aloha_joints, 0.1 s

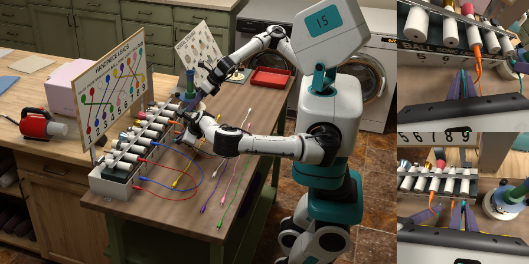R joints 116 37 -111 103 -103 63 -100, 597 -145 140, 58 6 -81, -11 -98 -15, 11. L joints 100 22 -112 91 -114 36 -90, 617 -26 49, 55 -43 -72, -10 -88 46, 11. Torso joints 358. Base. Camera 140 1474 1119, 21 -81 -55, -97 -25 0
[1.744, 0.380, -1.958, 1.592, -1.998, 0.626, -1.567, 0.08, 2.026, 0.641, -1.940, 1.793, -1.792, 1.092, -1.745, 0.08, 0.358, 0.000, 0.000, 0.000]

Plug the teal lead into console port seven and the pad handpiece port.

[1.739, 0.366, -1.957, 1.561, -1.979, 0.618, -1.590, 0.00, 2.017, 0.632, -1.936, 1.762, -1.784, 1.082, -1.775, 0.00, 0.358, 0.000, 0.000, 0.000]
